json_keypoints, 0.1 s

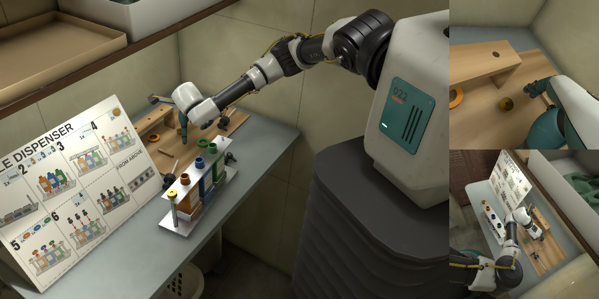R 237 -646 44, 5 -5 -100, -47 -88 3, 96, tips 15 -12 123, 24 106 124, 6 105 126, -10 39 65, -22 39 59. Base. Camera 559 351 808, -32 -70 -63, -91 42 0
{"arm": {"points": [231.1, -639.6, 164.1, 264.3, -595.1, 42.9, 209.3, -697.2, 45.9], "thumb": [15.2, -11.6, 123.1], "index": [23.8, 106.0, 124.2], "middle": [6.4, 105.5, 125.6], "ring": [-10.0, 39.4, 64.7], "little": [-21.6, 38.5, 59.2]}, "base": [0.0, 0.0, 0.000]}

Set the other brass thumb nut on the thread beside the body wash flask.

{"arm": {"points": [233.2, -642.9, 165.4, 264.3, -603.3, 44.3, 212.3, -695.1, 46.9], "thumb": [15.2, 1.0, 124.2], "index": [23.8, 97.5, 125.2], "middle": [6.4, 97.5, 125.1], "ring": [-10.0, 40.3, 66.6], "little": [-20.9, 38.4, 59.0]}}
